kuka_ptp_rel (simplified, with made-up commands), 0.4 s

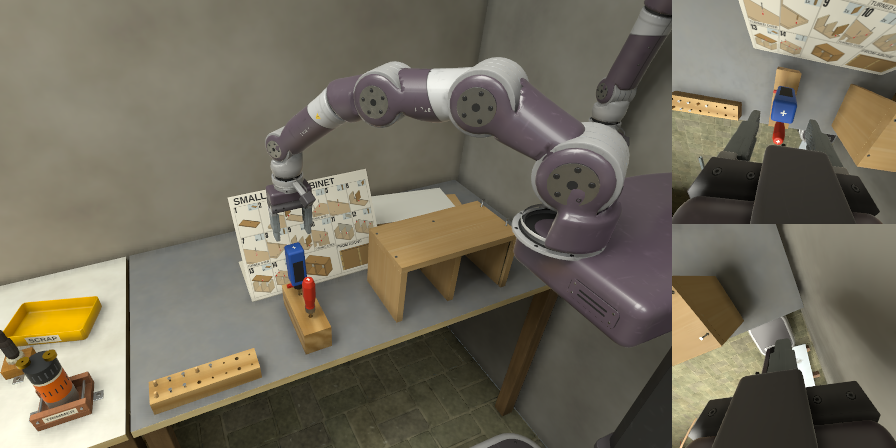R joints 15 32 17 116 1 15 -5, 379 -274 1123, -1 0 -100, -20 -98 0, 0. L joints 34 62 24 43 0 51 -33, 503 493 1074, 0 1 -100, 2 -100 -1, 66. Torso joints 966. Base. Camera -296 682 1659, 77 -29 -57, -36 -93 -2

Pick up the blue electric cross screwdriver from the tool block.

L: PTP_REL {A1 0.05, A2 1.12, A3 0.02, A4 -0.48, A5 0.00, A6 -0.66, A7 -0.04}
